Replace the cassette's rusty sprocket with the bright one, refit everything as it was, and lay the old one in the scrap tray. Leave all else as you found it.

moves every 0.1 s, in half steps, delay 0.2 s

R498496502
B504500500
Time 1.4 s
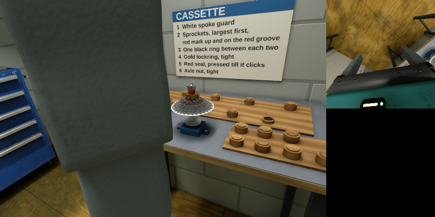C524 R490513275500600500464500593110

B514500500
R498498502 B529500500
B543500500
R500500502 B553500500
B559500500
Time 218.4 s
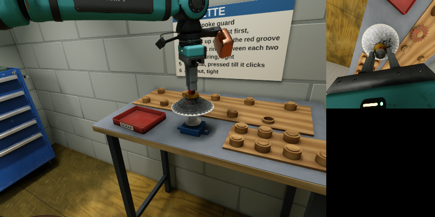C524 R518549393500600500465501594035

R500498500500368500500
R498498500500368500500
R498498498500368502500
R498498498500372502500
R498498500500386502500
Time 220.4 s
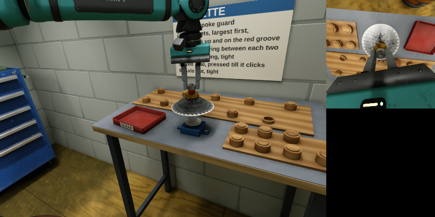C524 R518549393500600500410500543027

R498498500500628500500
R498498500500612498500
R498498500500594498500
R498498500500578500500
R498498500500570500500
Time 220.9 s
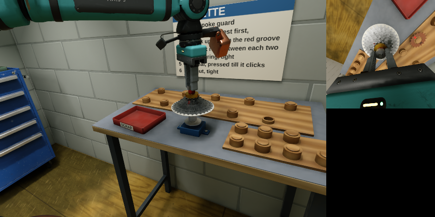C524 R518549393500600500486500599027

R498498500500564500500
R498498500500562500500
R498498500500562500500
R498498500500562498500
R498498500500562498500
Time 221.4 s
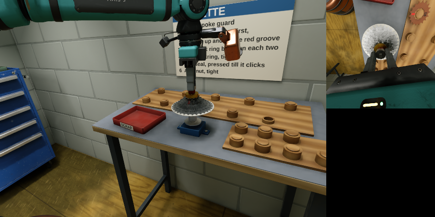C524 R518549393500600500539500592027

R498498500500564500500
R498498500500564500500
R498498500500562500500
R498498500500548500500
R498498500500536500500
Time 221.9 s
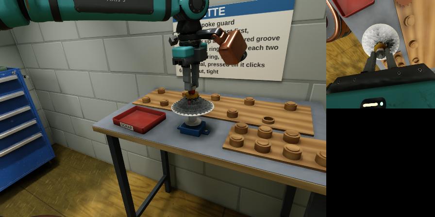C524 R518549393500600500578500563027

R498498500500526500500
R498498500500522500500
R498498500500520500500
R498498498500522500500
R498498498500536500500
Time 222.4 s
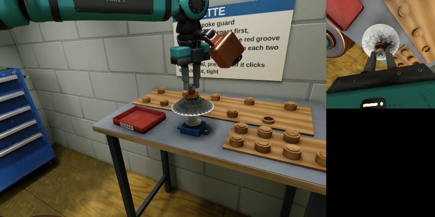C524 R518549394500600500592500540026

R498498498500550500500
R498498500500560500500
R498498500500494500500
hold
hold
